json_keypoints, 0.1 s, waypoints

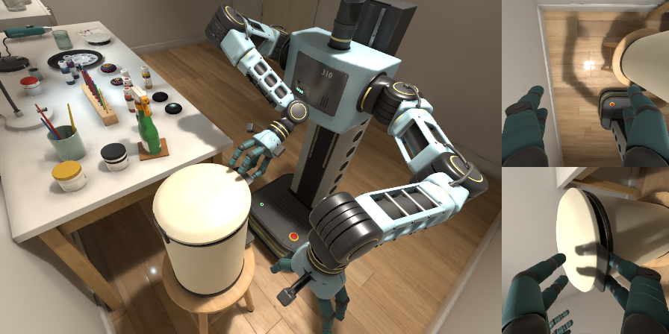R 455 69 857, 87 5 -50, -50 -3 -87, 53, tips 19 -34 131, 19 35 131, -19 34 131, -19 -34 131. L 552 394 866, 0 0 -100, 0 -100 0, 112, tips 19 66 131, 19 -66 131, -19 -66 131, -19 66 131. Camera 770 444 1360, -48 -52 -70, -78 63 7
{"right": {"points": [351.3, 63.0, 916.3, 473.3, 70.6, 888.2, 437.1, 68.1, 824.9], "thumb": [18.6, -34.4, 131.2], "index": [18.6, 34.7, 131.2], "middle": [-18.6, 34.4, 130.9], "ring": [-18.6, -34.2, 131.2]}, "left": {"points": [552.2, 393.8, 986.0, 552.0, 328.0, 866.1, 552.0, 459.7, 866.0], "thumb": [18.6, 66.1, 131.0], "index": [18.6, -66.1, 131.0], "middle": [-18.6, -66.1, 131.0], "ring": [-18.6, 66.1, 131.0]}}

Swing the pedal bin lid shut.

{"right": {"points": [351.1, 62.9, 901.7, 472.8, 70.5, 872.8, 436.8, 68.0, 810.4], "thumb": [18.6, -34.9, 131.0], "index": [18.6, 34.2, 131.6], "middle": [-18.6, 34.7, 131.0], "ring": [-18.6, -33.7, 131.3]}, "left": {"points": [552.2, 393.0, 986.3, 552.1, 327.2, 866.2, 552.1, 458.9, 866.3]}}
